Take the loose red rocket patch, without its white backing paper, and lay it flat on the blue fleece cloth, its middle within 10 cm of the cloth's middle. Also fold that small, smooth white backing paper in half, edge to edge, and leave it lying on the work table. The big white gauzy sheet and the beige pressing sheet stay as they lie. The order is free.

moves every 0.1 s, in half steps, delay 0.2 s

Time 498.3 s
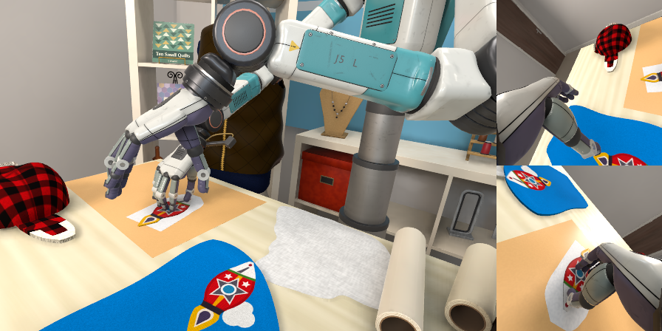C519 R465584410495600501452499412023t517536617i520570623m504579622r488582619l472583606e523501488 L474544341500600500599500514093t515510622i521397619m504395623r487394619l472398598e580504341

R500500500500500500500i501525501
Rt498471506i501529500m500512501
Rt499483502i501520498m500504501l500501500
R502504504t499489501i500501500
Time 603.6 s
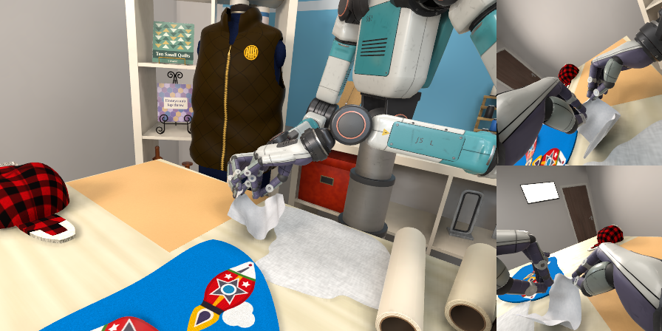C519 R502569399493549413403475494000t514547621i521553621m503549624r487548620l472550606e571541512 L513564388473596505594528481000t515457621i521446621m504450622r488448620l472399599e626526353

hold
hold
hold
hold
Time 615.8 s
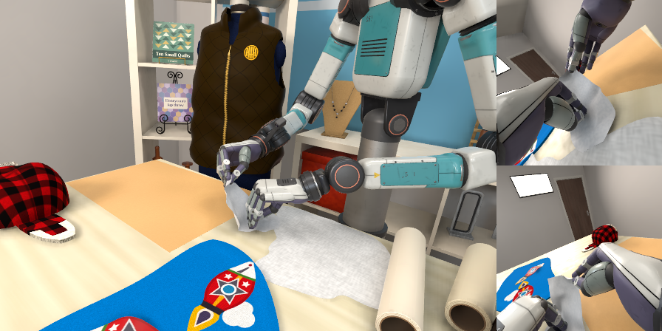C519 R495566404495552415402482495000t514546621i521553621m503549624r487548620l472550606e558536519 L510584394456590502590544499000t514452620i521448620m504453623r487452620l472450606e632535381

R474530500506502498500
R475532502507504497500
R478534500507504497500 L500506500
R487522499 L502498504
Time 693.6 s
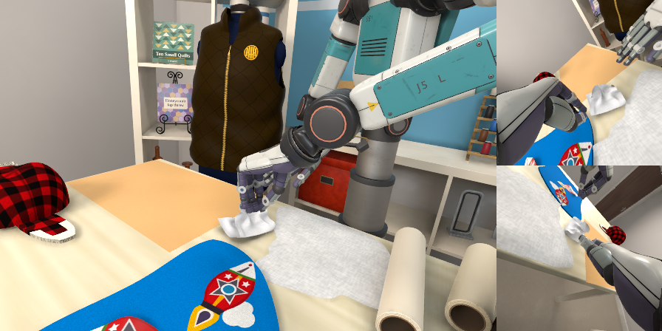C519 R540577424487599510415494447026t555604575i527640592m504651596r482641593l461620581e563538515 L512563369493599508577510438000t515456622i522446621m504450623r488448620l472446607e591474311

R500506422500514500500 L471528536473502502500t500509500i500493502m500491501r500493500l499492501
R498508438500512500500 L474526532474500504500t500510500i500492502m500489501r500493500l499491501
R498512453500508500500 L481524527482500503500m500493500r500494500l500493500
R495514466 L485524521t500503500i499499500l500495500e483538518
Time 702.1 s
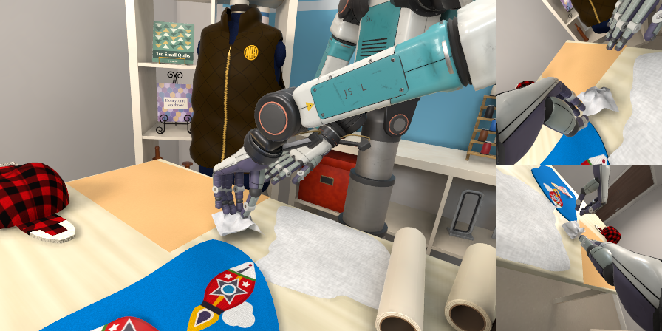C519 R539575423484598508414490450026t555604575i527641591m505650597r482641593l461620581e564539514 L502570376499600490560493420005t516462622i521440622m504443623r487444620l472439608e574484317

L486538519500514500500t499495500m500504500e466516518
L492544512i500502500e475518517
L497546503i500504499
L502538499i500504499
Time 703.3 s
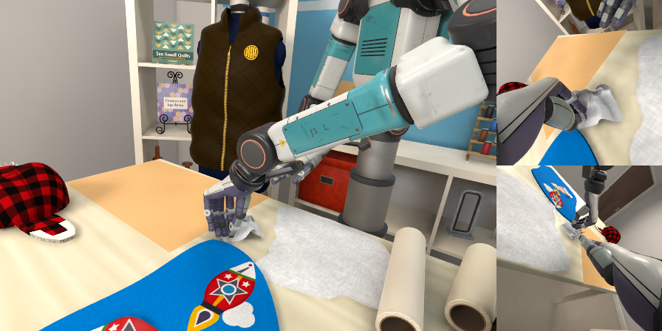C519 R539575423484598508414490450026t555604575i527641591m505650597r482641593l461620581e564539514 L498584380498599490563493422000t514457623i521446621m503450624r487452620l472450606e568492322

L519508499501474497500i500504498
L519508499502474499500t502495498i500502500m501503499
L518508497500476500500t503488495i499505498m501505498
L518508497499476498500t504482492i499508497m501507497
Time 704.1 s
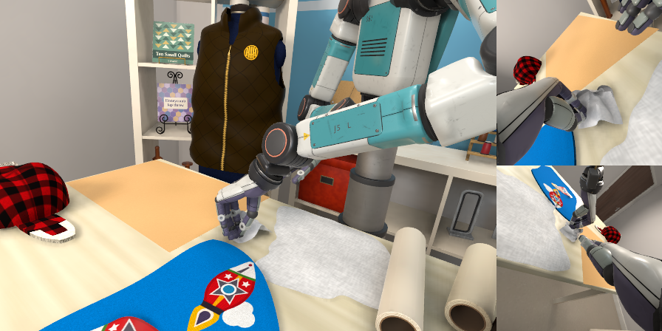C519 R539575423484598508414490450026t555604575i527641591m505650597r482641593l461620581e564539514 L503584380502600491585493448000t514455622i521448620m503451623r487452620l472450606e577498322

L506512500m501507497
hold
Lt504482491
L506512498
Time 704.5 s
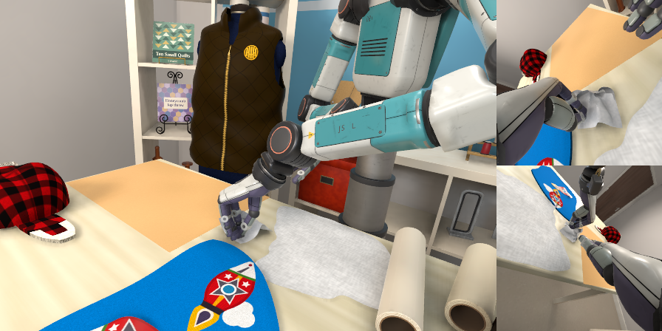C519 R539575423484598508414490450026t555604575i527641591m505650597r482641593l461620581e564539514 L503584380502600491590494456000t513455622i522449620m503452623r487452620l472450606e579500323

hold
R500502496
R498508475501504497500
R497514451505510496500
R497518441505512496500
R497522441505512496500
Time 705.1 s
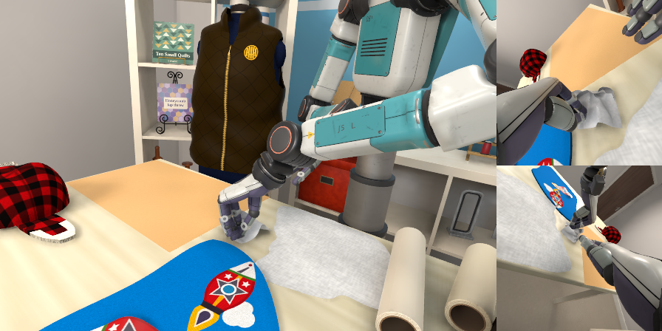C519 R539577419486599509412491452026t555604575i527641591m505650597r482641593l461620581e565540507 L503584380502600491590494456000t513455622i522449620m503452623r487452620l472450606e579500323

R495526441503510497500e504506429
R495528441502508499500e501502433
R496528448501508502500e504500440
R496528458501508502500
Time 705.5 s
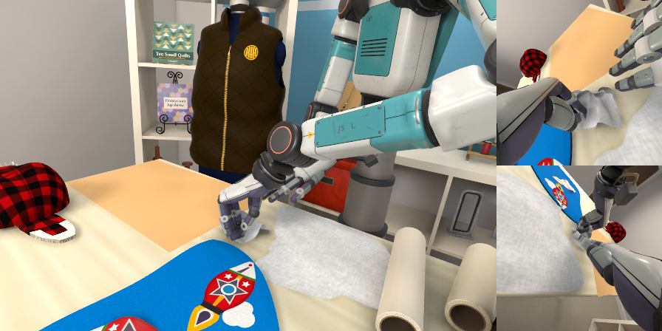C519 R539582406489599513409495460026t555604575i527641591m505650597r482641593l461620581e566542491 L503584380502600491590494456000t513455622i522449620m503452623r487452620l472450606e579500323

R495526476500506500500
R494522490
R495518498
R497514499
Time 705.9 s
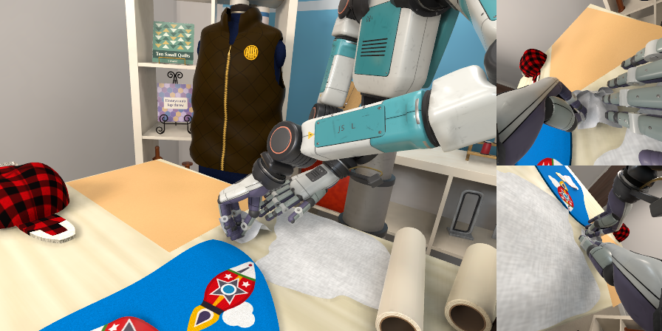C519 R538588399489598515407495465026t555604575i527641591m505650597r482641593l461620581e567542484 L503584380502600491590494456000t513455622i522449620m503452623r487452620l472450606e579500323

hold
R500502500
hold
hold
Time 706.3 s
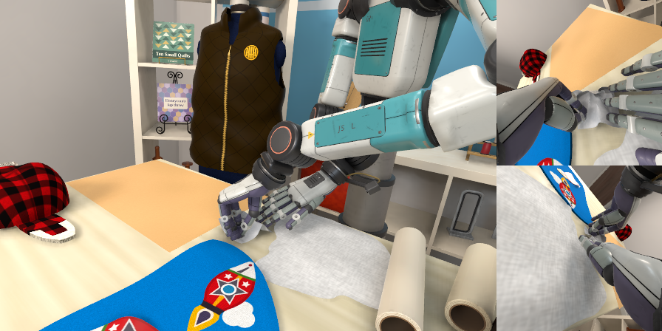C519 R537591399489598514407495465026t555604575i527641591m505650597r482641593l461620581e567542484 L503584380502600491590494456000t513455622i522449620m503452623r487452620l472450606e579500323

R500508500
R500514500
R503516501
R503516501
R501512502 L506502498i499508497
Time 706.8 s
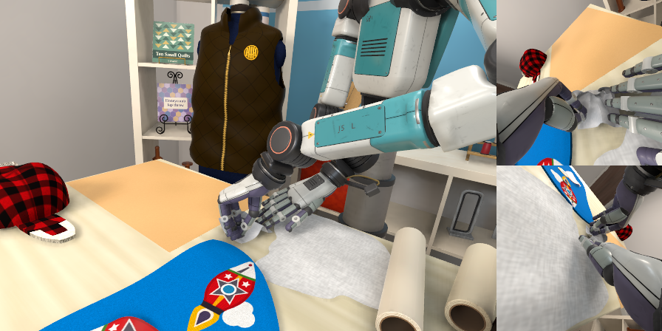C519 R537592399489598514407495464027t555604575i526641591m505650597r482641593l461620581e568542484 L503584380502600491590494456000t513455622i522449620m503452623r487452620l472450606e579500323

Ri501498502 L506492498501502497500
Rm501497504 L504480498
Ri501497504m501497505 L500472500500502500500l501500500
Ri502496504m501496505 L499474503507506506500t503489495i499503499m501501498r500496500l500496501
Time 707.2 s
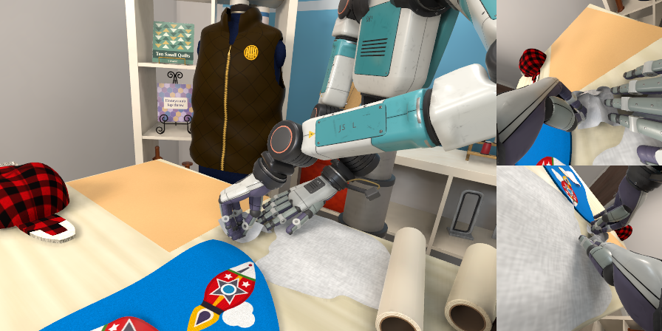C519 R537594399488598514407493465028t555604575i526642589m504652594r482641593l461620581e568542484 L504583380503600491589493455000t514455622i522449620m503452623r487452620l472450606e579499322

Ri502495505m500496506 L499480503514508514500t502504499i500494502m501491500r500489501l500491502
Rm500495506 L499486507520510518500t501514500i500487503m500486500r500486500l500486502
Ri502496505m500495506 L496486512520510518500t501514500i500488502r500486500l500487501
Ri501495505 L495490515519510516500m500490500l500491500
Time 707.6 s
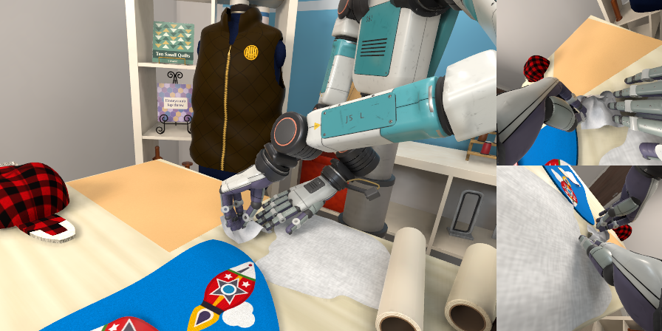C519 R537594398487598513407493465027t555604575i526641590m504652595r482641593l461620581e568542484 L504578381496600498587503451000t514456621i522446621m504447623r487446620l472444607e582495319

Ri501495506m500495506 L497494514518510517500t500500501i499501500m501500500r500501499l500499500
Rm500495506 L499498513515508515500t500501500i499500500m501499499r500500499l500498500
L502500514513506516500t500504500i500496500m500496499r500497500l501496500
Ri502496505m500495506 L504502516512508514500t500508500i500492501m500492500r500492500l501493500
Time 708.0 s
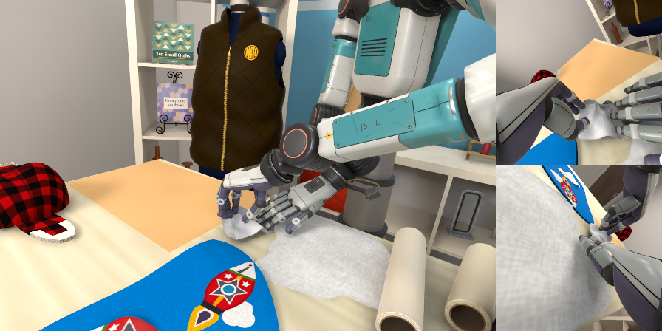C519 R537593398487598513407493465027t555604575i526640591m504651596r482641593l461620581e568542484 L502576384484598513582521446015t515468622i521437623m504438623r487437620l472435608e585495319

Rm500494506 L504502516511508515500i500493500m500493500
Ri502496505 L505502517511506515500
L507502517510506513500
Ri502496505 L504500509506504508500
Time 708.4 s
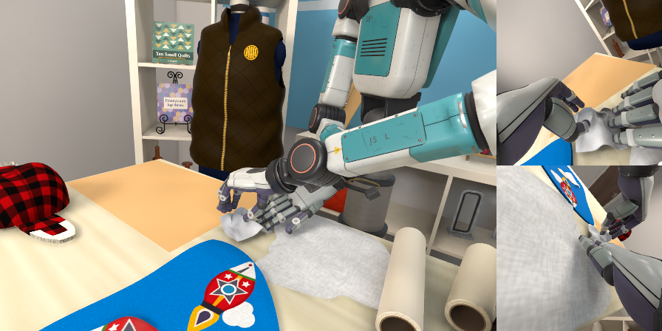C519 R537593398487598513407492465026t555604575i526640592m504650596r482641593l461620581e568542484 L503576388473594522575535444028t515474622i521431623m504431623r487430619l473428608e589499321

Rm501495506
hold
hold
hold
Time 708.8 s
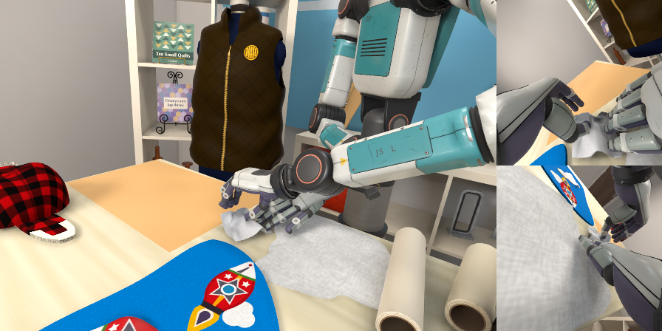C519 R537593398487598513407492465026t555604575i527640592m504650597r482641593l461620581e568542484 L503576390469591526572541444030t515475622i521430623m504430623r487430619l473428608e590501321

L499508503
L499514507
L497514510
L495514513
Rm502495506 L492512518
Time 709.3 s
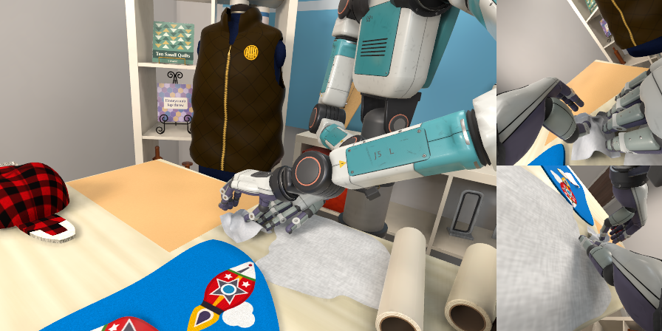C519 R537593398487598513407492465026t555604575i527640592m504650597r482641593l461620581e568542484 L503578391469591526572540444030t515475622i521430623m504430623r487430619l473428608e590503323

L489510522
L489508520
L492504516
L493502514
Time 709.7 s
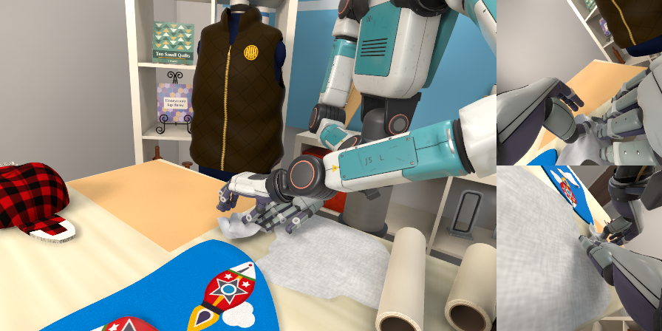C519 R537593398487598513407492465026t555604575i527640592m504650597r482641593l461620581e568542484 L501580394469591526572540444031t515476622i521430623m504430623r487430619l473428608e588506325

Ri501495504 L494500511t501497499
Lt502496499
L497500503t502495499
Lt502494499
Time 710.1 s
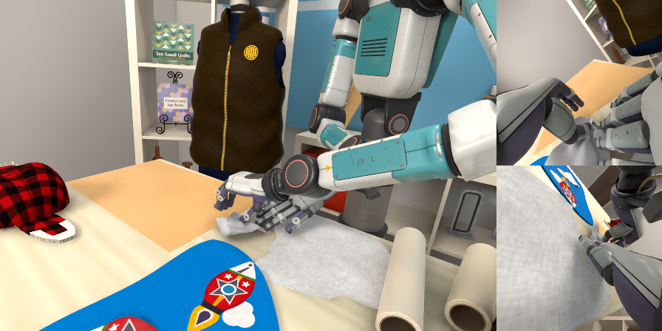C519 R537593398487598513407492465026t555604575i527640592m504650597r482641593l461620581e568542484 L500581397469592526572540443033t514478622i521430623m504430623r487430619l473428608e587508326

Ri500494506
Lt502493499
L497500497
Ri500495506 L494498492
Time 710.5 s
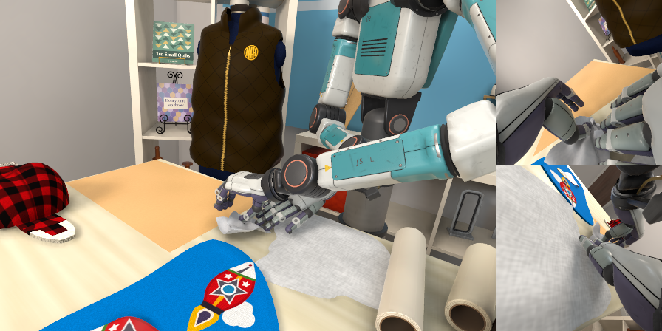C519 R537593398487598513407492465025t555604575i527639592m504650597r482641593l461620581e568542484 L500581397469592526572540443031t515476622i521430623m504430623r487430619l473428608e587508326

Rm503495505 L490498487
Ri500495507 L490500487
Ri500496505 L489500485
Ri500497504m503495505 L489500485t498496499
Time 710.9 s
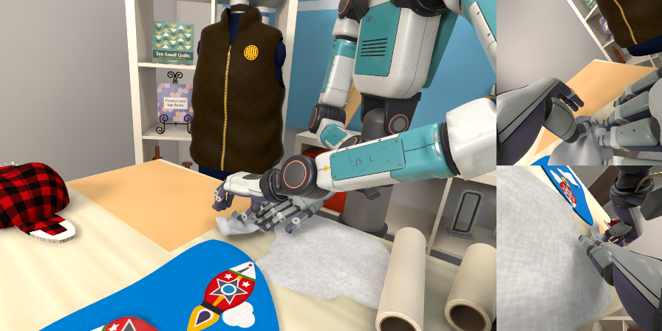C519 R537593398487598513407492465025t555604575i527639593m504649597r482641593l461620581e568542484 L499581395469592526572540444029t517474622i521430623m504430623r487430619l473428608e585506325

Ri501497504 L487500484t497496500
L485500485
Ri501497504 Lt496497500
Rm501495506 L494500496t495497499
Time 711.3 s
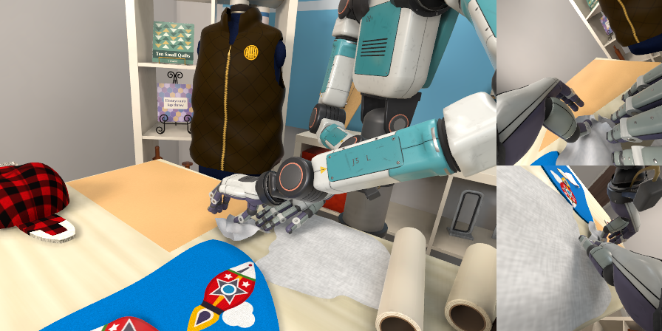C519 R537593398487598513407492465026t555604575i526640593m506650596r482641593l461620581e568542484 L497581392469592526572540444029t518474622i521430623m504430623r487430619l473428608e583504324

Ri502497503 Lt494496499
Rm500495506
Rm500494507 Lt493496498
Ri502497503
Rm499494507 L498500501t493496498
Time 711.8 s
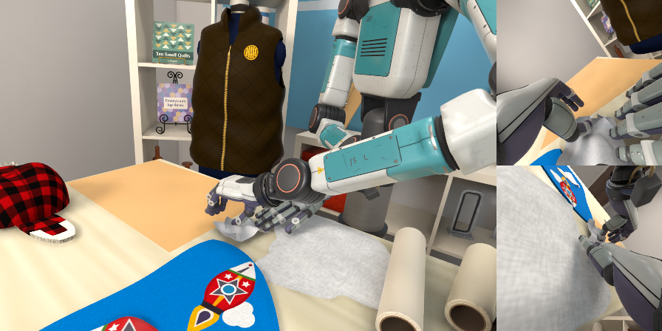C519 R537593398487598513407492465027t555604575i526640592m506651596r482641593l461620581e568542484 L496581391470592526572540444030t516475622i521430623m504430623r487430619l473428608e583504324

Ri502497503 L501502502
R505498502m499493508 L501502502t494496499
R503490503 L501502502
R502482504i502497503
R499478503i500500499m500496504 Lt500501500
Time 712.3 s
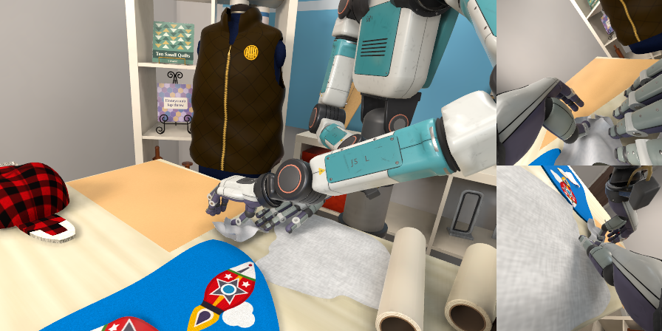C519 R537592398488598514407493465025t555604575i527639594m505648599r482641593l461620581e568542484 L496581392469591526572540444028t513473621i521430623m504430623r487430619l473428608e583504325

R493482503i499502498m500501498 L501500502t503502501
R485488506i498503497m500505494 Lt504503501
R476494510m500506494e480496508 Lt504503501
R471496510 Lt503503501
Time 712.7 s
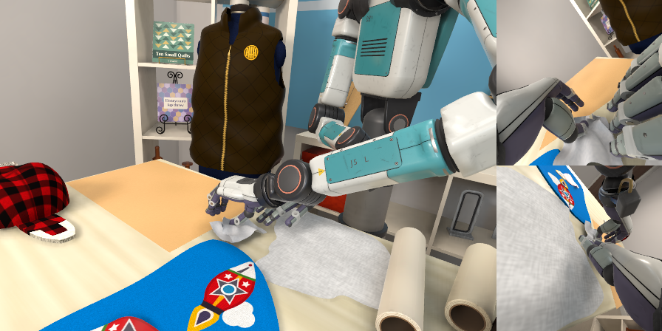C519 R536589399489598514407495464024t555604575i527639593m505646601r482641593l461620581e567542485 L496582392469591526572540444028t513473621i521430623m504430623r487430619l473428608e583505325

R481496506
Lt502502500
Rm500501499 Lt502502500
R500500500m500500499 Lt501503500
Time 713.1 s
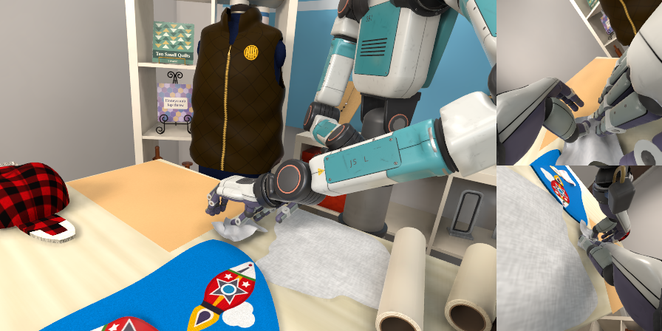C519 R532588401489598514407495465026t555604575i526640592m505650597r482641593l461620581e564541486 L496582392469591526572540444029t516474622i521430623m504430623r487430619l473428608e583505325

hold
hold
R501504502 Lt500502501
R501508502
R501512502m500500501
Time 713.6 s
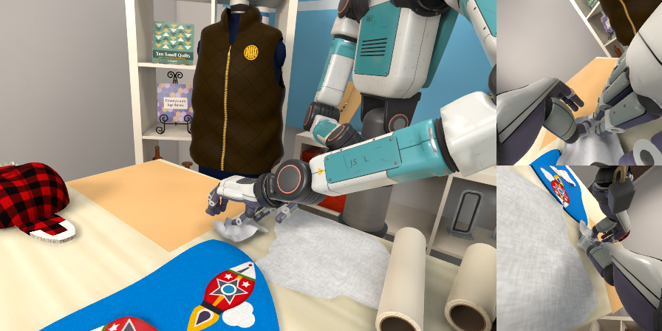C519 R532588401489598514407495464026t555604575i526640592m505650596r482641593l461620581e564541486 L496582392469591526572540444030t516475622i521430623m504430623r487430619l473428608e583505325

R501516502 Lt499502501
R501524502
R503526501 Lt499503501
R503516501m500500499 L500494500
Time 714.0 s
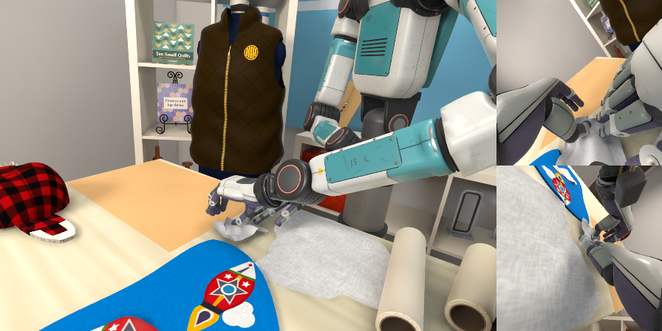C519 R532591401489598514407495464026t555604575i526640592m505650597r482641593l461620581e565541486 L496582392469591526572540444029t516474622i521430623m504430623r487430619l473428608e583504325

Rm501498502 L500488500
Ri502498503 L497482499t500502500
Ri502497504m501496504 L497478497
Rm501496505 L493480494t500499499
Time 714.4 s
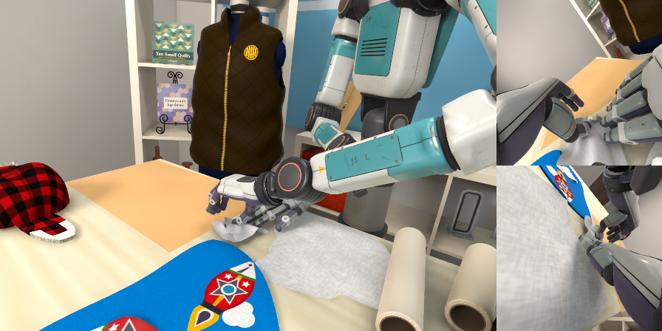C519 R532594401488598514407493464028t555604575i525642590m504652594r482641593l461620581e565542487 L496580392469592526572540444031t515476623i521430623m504430623r487430619l473428608e583504324

L490484491t499498499
Ri502496504m501495506 L484488487t498497499
Ri502496505m501495507 L481488486t497496499
Ri502495506m500495507 L485490491t495494499
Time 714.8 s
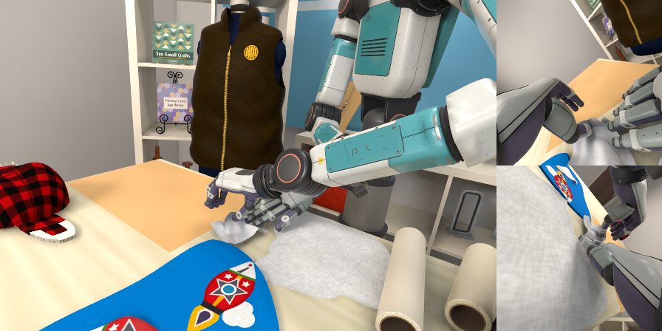C519 R532594401488598513407493465028t555604575i526642590m505652593r482641593l461620581e565542487 L495576391469592526572540444034t518479623i521430623m504430623r487430619l473428608e582500322

Ri502494507 Lt494492498
Ri501494506m500496505 L497498499t495492498
Ri501494506m500496505
Rm500496505
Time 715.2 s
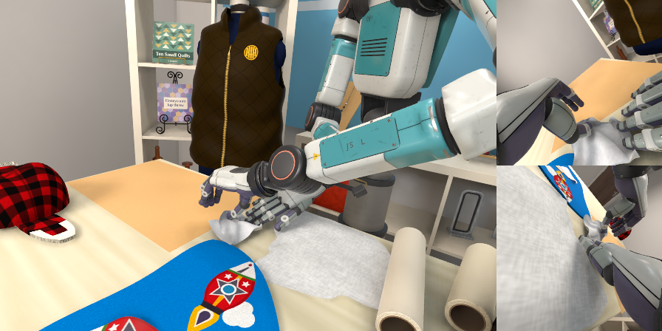C519 R532593401487598513407493465027t555604575i527641591m505651596r482641593l461620581e565541486 L493575389469591526572540444031t515476622i521430623m504430623r487430619l473428608e580499322

Ri501495506 Lt498496499
Ri501495506m500495505
R503504503 L500500500
R504490505 L506506504t499497500
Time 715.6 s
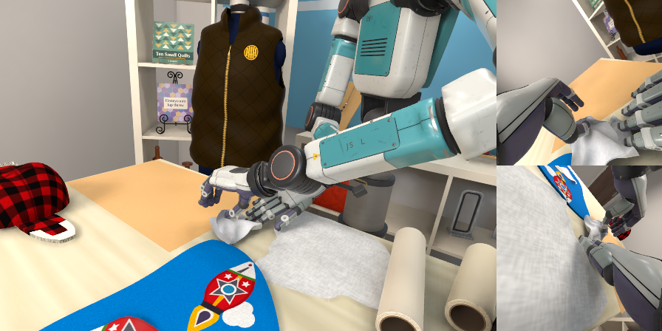C519 R532593401487598513407493465026t555604575i527640591m504650596r482641593l461620581e565541487 L493575389469591526572540444029t514474621i521430623m504430623r487430619l473428608e580499322

R503476507i501495506 L512514508t502502501
R501468508 L512516508t502503501
R500468506i500503497m500502498 L509514507t502503501
R502474510i499504495m500504496 L506512504
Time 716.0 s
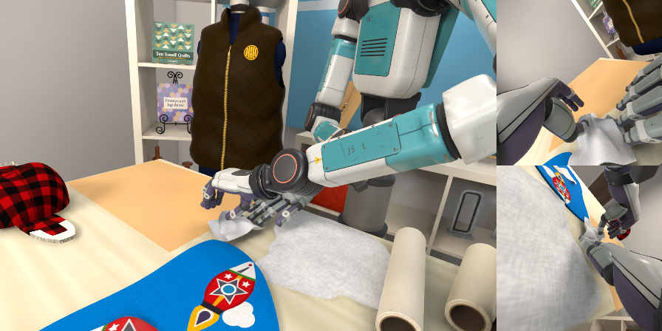C519 R532589402489598514407494464022t555604575i528635598m504646601r482641593l461620581e565542488 L495578390469591526572540444028t514473622i521430623m504430623r487430619l473428608e582501323

R503480512i499504495e491498510 L505510502
R501488508 L505508502
Ri500501499 L503506503t501501500
L503504501
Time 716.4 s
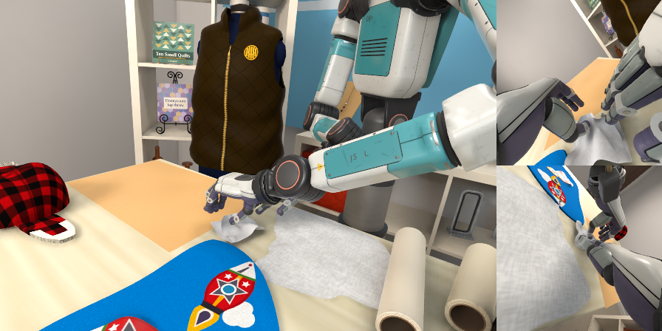C519 R532585404489598514407495464026t555604575i527640592m504650597r482641593l461620581e564541489 L496580391469591526572540444029t515474622i521430623m504430623r487430619l473428608e583503324

Lt501502500
hold
hold
R493502492 Lt500501500
R485504485
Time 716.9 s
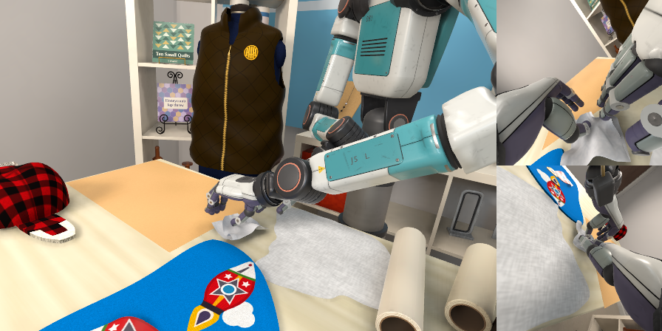C519 R532585404489598514407495464026t555604575i527640592m504650597r482641593l461620581e564541489 L496580391469591526572540444030t515475622i521430623m504430623r487430619l473428608e583503324

R485506485
R489508489
R493512494 Lt499500500
R495516498
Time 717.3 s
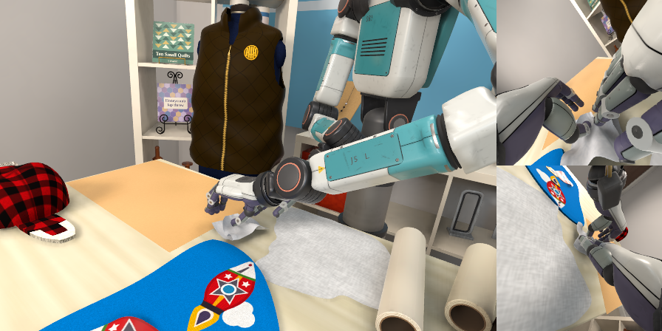C519 R530586402489598515407495464026t555604575i527640592m504650597r482641593l461620581e563541487 L496580391469591526572540444030t515475622i521430623m504430623r487430619l473428608e583503324

R497520499
R500524500
R503530501
R503532501 L501500502500502500500
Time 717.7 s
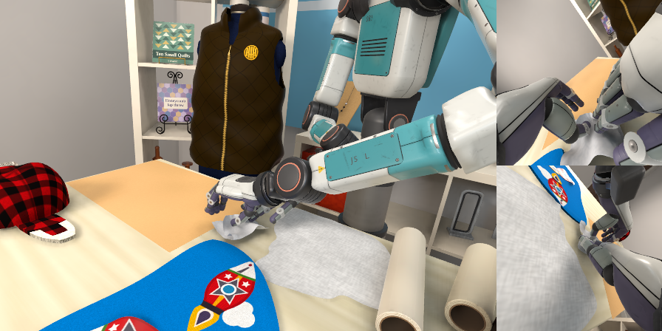C519 R529590401489598515407495465026t555604575i527640592m504650597r482641593l461620581e563541486 L496580391469591526572540444030t515475622i521430623m504430623r487430619l473428608e583503324

R503520501 L500498500496506495500
R502512504 L501498497493512492500
Ri501497505m501496505 L502496495492514490500
Ri501496506m501495506 L504496494491514489500t500502500i500498500m500498500r500497500l500497500
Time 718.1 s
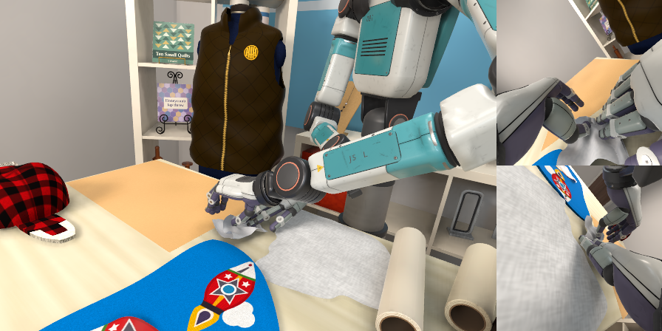C519 R529594401487598513407493465029t555604575i526643588m503653593r482641593l461620581e564541486 L496580391472593525571538440030t515475622i521430623m504430623r487430619l473428608e578499322

L505494496491514489500t500505500i500495500m500495500r500495500l500495499
Ri502495506m502494507 L501494497491514489500
Rm502494507 L502494499489514489500
Ri502495506m502494507 L499494498490512491500
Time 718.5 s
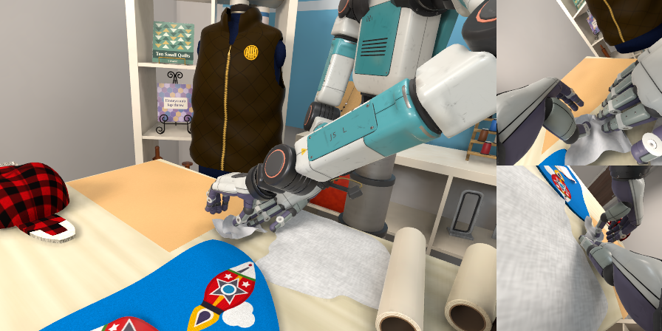C519 R529594400487598513407492464028t555604575i526642589m503652594r482641593l461620581e564541486 L497579390482596521567528431036t515478622i521427623m504427623r487426619l473425608e565487321

Ri502494507m502494508 L501496497493508494500
Ri502494507m502493508
Ri502493508
Rm502493508
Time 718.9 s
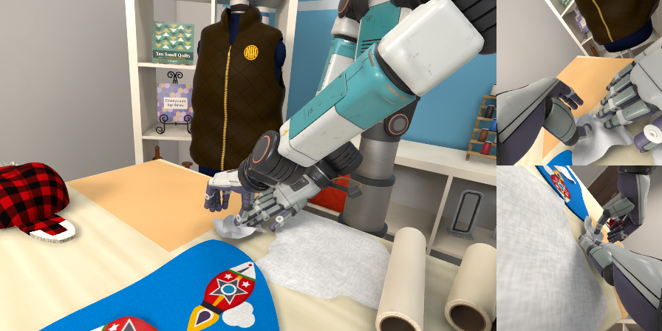C519 R529594401486598513407492465028t555604575i527642590m504652595r482641593l461620581e564541486 L498579389488598517563520425040t515480622i521425623m504425623r487425619l473423607e558480322

Rm501492508
Ri501493508m501492509 L500492500500498500500
L499484498500496500500
R506504504 L499480498500494500500
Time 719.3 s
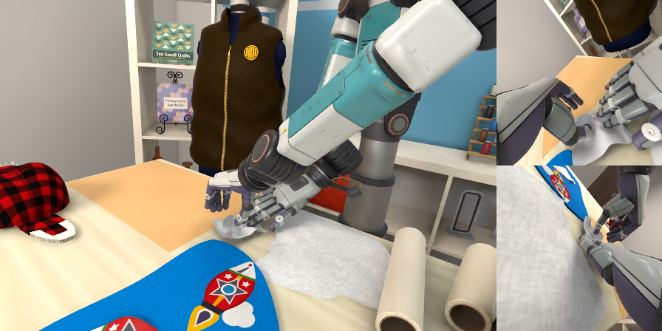C519 R528594400486598513407491465027t555604575i527641591m505651595r482641593l461620581e564541486 L498579389488598517563520425040t515480622i521425623m504425623r487425619l473423607e558480322

R504496505 L499480498500494500500
R504486505i501494507 L500480500499494498500
R504478505i501495505 L498480501496492495500
R503476503i501498502e492498501 L499480498493492494500
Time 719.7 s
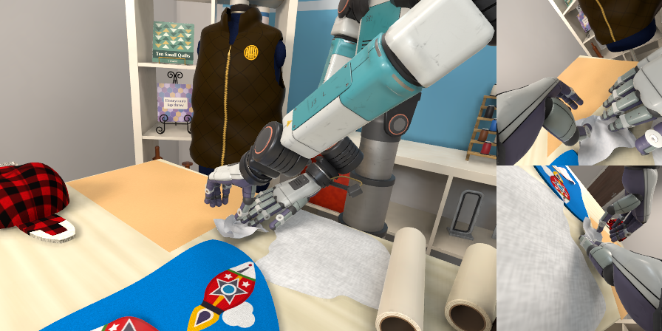C519 R529592401487598513407493465024t555604575i527638595m505647600r482641593l461620581e564541486 L497574389488598516566520427040t515480622i521425623m504425623r487425619l473423607e561478320

R503476503i500503496m500503497e490498502 L499480498493492494500
R504476505i499506494m499506494 L499480498493490492500
R507478508m499506494 L500482500493492494500
R511480515498496501500i499503497 L500488500497496497500
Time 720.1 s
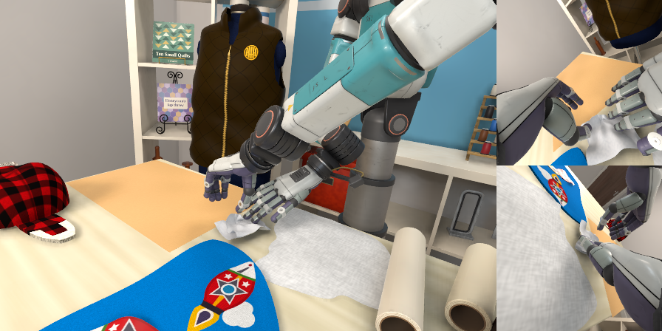C519 R530587401489598514407495464022t555604575i528636597m505645602r482641593l461620581e563541487 L497570388491599511571514431040t515480622i521425623m504425623r487425619l473423607e560474319

R514480524497490503500
R519480540497488503500i500501499m500501498
R524480553497490503500i500501499m500500499 L501500502
R527480565497490503500
